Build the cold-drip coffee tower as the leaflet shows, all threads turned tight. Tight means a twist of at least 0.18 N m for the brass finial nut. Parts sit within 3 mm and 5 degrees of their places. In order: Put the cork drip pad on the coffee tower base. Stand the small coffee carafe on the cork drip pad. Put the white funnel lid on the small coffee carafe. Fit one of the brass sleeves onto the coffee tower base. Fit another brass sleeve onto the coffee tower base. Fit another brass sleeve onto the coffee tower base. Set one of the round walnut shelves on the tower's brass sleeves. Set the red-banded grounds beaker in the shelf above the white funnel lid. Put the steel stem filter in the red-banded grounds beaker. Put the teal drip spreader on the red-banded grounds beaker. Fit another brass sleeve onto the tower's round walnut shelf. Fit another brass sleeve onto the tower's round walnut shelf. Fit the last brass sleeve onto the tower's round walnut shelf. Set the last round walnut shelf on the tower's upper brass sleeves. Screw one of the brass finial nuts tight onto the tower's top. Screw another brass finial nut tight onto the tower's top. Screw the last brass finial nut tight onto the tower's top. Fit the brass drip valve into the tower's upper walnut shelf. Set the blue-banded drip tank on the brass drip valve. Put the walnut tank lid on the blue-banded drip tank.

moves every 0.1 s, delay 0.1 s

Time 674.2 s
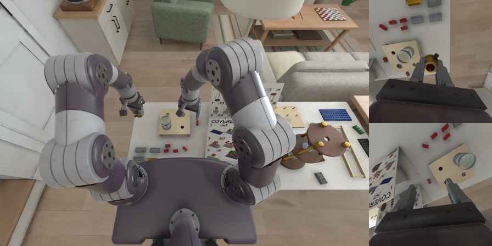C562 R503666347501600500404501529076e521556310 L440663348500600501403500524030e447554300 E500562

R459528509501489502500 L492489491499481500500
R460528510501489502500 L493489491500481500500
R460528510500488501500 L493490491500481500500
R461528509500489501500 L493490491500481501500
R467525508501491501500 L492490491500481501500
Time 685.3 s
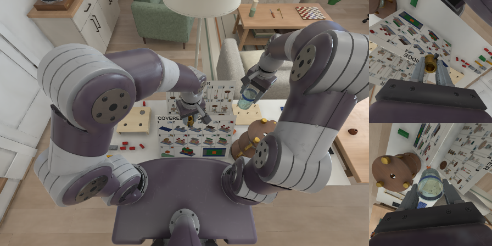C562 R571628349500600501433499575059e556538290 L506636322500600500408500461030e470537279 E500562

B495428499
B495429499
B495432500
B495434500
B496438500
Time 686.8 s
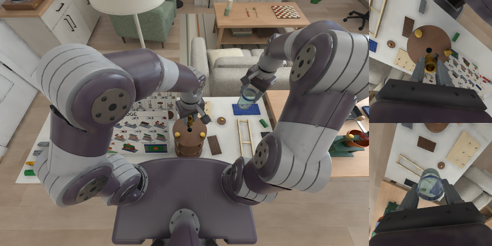C562 R570628349499600501433499575059e555538290 L505636323500600500408500461030e469537280 E500562

hold
hold
hold
hold
hold
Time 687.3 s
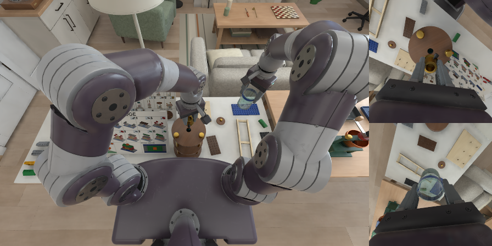C562 R571628349500600501433499575059e556538290 L506636323500600500408500461030e471537279 E500562

hold
hold
hold
L498507499500499500500
L498515499
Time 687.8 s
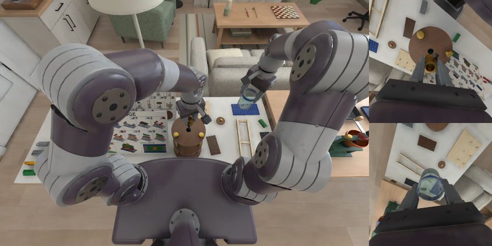C562 R571628349500600501433499575059e556538290 L506636323500600500408500461030e470537280 E500562

L498519499
L498517499
L498510499
hold
L499499499
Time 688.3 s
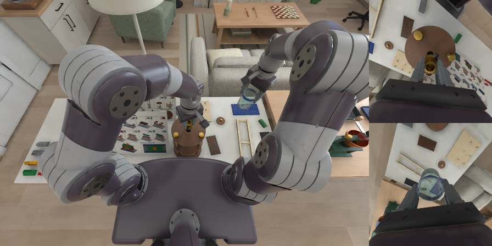C562 R571628349500600501433499575059e556538290 L505644323500600500408500460030e473540283 E500562

hold
hold
hold
hold
hold
hold
L499498498
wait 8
L499502498500499500500
L500506497
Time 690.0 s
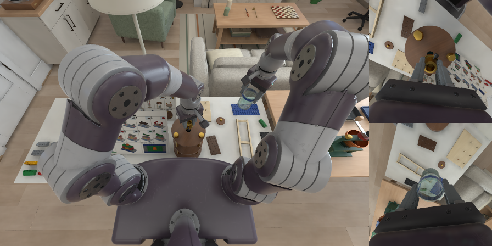C562 R571628349500600501433499575059e556538290 L505644323500600500408500460030e473540283 E500562

L500507498
L500507499
L499513499
L499518498
L499516498
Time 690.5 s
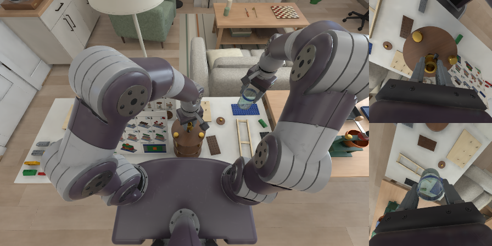C562 R571628349500600501433499575059e556538290 L506649322499600500409499460030e475542285 E500562

L499511499
L499505499
hold
hold
L499500499500500500515
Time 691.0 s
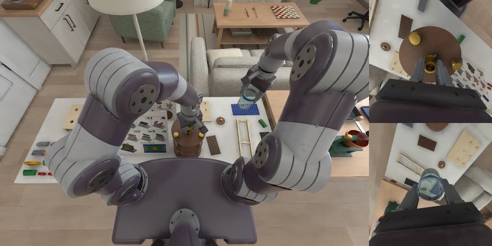C562 R571628349500600501433499575059e556538290 L506655322500600500409500460030e477544288 E500562

hold
hold
L499499499
L499493499
L499482499
